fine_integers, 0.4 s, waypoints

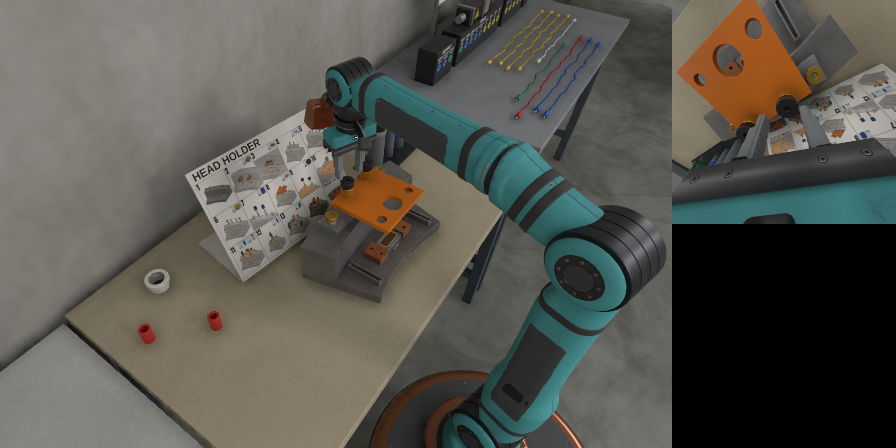R 575 162 251, 0 -1 -100, -20 98 -1, 44. Base. Camera -211 488 949, 65 -24 -72, -35 -94 1
57545,16159,25086,-3153,31222,-127,4375,0,0,0

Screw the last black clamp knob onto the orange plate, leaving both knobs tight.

57181,16645,22451,-5453,30913,-62,4375,8,-3,-2
